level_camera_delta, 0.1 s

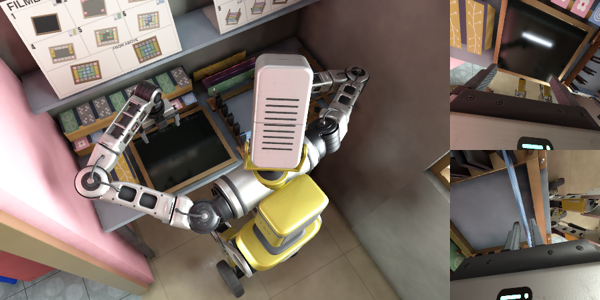R 162 1143 715, 0 100 0, 48 0 -88, 19. L -229 996 591, 0 100 0, 83 0 56, 110. Base. Camera 2049, -1 89 46, 100 1 0

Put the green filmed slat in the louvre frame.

R500490500500500500500 L500500500 B500500500
